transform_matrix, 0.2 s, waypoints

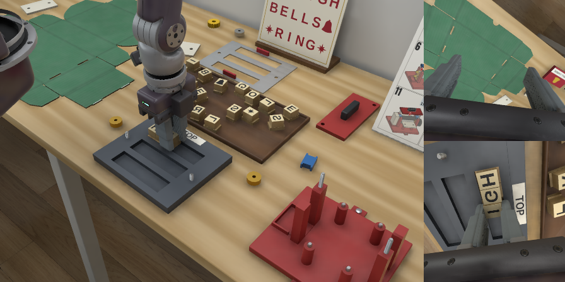R 318 -294 833, 2 -2 -100, 91 -41 3, 23. L 459 198 1052, 0 0 -100, 0 100 0, 94. Base. Camera -277 -563 1396, 71 23 -66, 30 -95 -1
right matrix: 0.410 0.912 0.022 0.318 0.912 -0.410 -0.019 -0.294 -0.009 0.028 -1.000 0.833; gripper: 0.023
left matrix: -1.000 0.000 -0.002 0.459 0.000 1.000 0.001 0.198 0.002 0.001 -1.000 1.052; gripper: 0.094
base: 0.000 0.000 0.000

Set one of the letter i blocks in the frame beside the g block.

right matrix: 0.410 0.912 0.003 0.319 0.912 -0.410 -0.012 -0.293 -0.010 0.008 -1.000 0.831; gripper: 0.000
left matrix: -1.000 0.000 -0.001 0.459 0.000 1.000 0.002 0.198 0.001 0.002 -1.000 1.052
